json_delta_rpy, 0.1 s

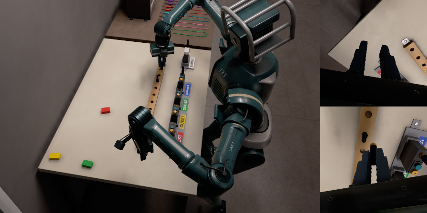R 407 -165 1001, -1 0 -100, -90 -43 1, 10. L 382 409 1055, 1 0 -100, 58 -82 1, 23. Base. Camera 217 989 1995, 11 -65 -75, -98 -18 1

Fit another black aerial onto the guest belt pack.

{"right": {"position": {"x": -9.4, "y": 19.7, "z": 4.8}, "rotation": {"roll": -0.1, "pitch": 0.0, "yaw": 11.3}, "grip": 0.00}}
